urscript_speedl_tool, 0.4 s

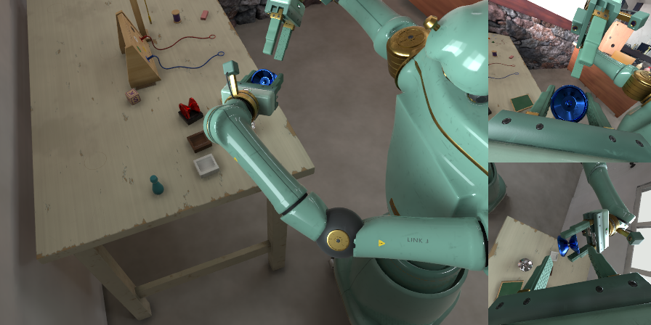R 36 573 733, -31 70 -64, -34 -72 -61, 68. L 16 614 694, 38 23 89, 92 -12 -37, 55. Camera 926, -5 80 60, 100 6 0

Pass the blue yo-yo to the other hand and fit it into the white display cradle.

speedl(in_tool([0.001, 0.001, -0.001, 0.00, 0.00, 0.00]), a=5) # right
rq_move(98) # right
speedl(in_tool([0.015, 0.003, -0.004, -0.02, 0.04, -0.01]), a=5) # left
rq_move(163) # left
